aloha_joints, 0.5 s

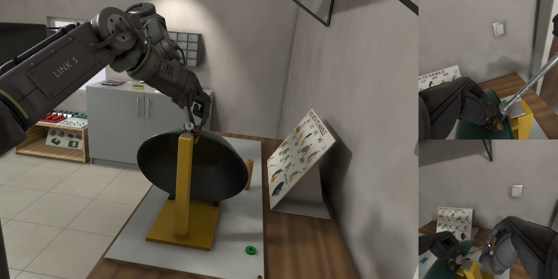R joints 73 39 -55 116 62 -67 88, 524 -15 403, 0 72 -70, 100 -1 -1, 0, tips 16 30 90, 16 46 92, 5 37 56, -8 35 50, -18 34 45. L joints 121 45 -123 119 62 -46 106, 534 102 312, 7 -42 -91, -99 -16 0, 0, tips 14 -33 103, 13 -48 105, 5 -38 53, -9 -35 47, -18 -35 43. Torso joints 786. Base. Camera 661 -631 538, -12 94 -33, 99 15 8
[2.112, 0.791, -2.146, 2.073, 1.088, -0.805, 1.845, 0.00, 0.014, -0.033, 0.103, 0.013, -0.048, 0.105, 0.005, -0.038, 0.053, -0.009, -0.035, 0.047, -0.018, -0.035, 0.043, 1.268, 0.687, -0.954, 2.026, 1.085, -1.174, 1.537, 0.00, 0.016, 0.030, 0.090, 0.016, 0.046, 0.092, 0.005, 0.037, 0.056, -0.008, 0.035, 0.050, -0.018, 0.034, 0.045, 0.786, 0.000, 0.000, 0.000]

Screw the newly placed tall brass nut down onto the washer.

[2.068, 0.840, -2.127, 1.939, 1.499, -0.583, 1.116, 0.00, 0.019, -0.068, 0.079, 0.023, -0.010, 0.077, 0.005, -0.038, 0.052, -0.009, -0.035, 0.047, -0.018, -0.035, 0.043, 1.270, 0.686, -0.954, 2.025, 1.086, -1.175, 1.536, 0.01, 0.016, 0.034, 0.088, 0.016, 0.043, 0.091, 0.005, 0.037, 0.056, -0.008, 0.035, 0.050, -0.018, 0.034, 0.045, 0.785, 0.000, 0.000, 0.000]
